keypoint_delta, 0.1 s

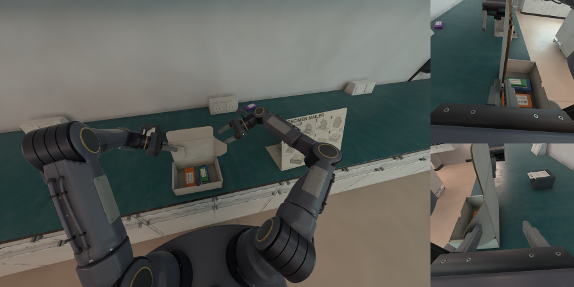R 36 548 531, -85 50 -19, -20 4 98, 79. L -200 548 453, 85 50 14, 18 -3 -98, 7. Base. Camera 741, 0 75 66, 100 0 0

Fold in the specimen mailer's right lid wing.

R490500484502500495500500504 L500500499500500511501499497 B500500500
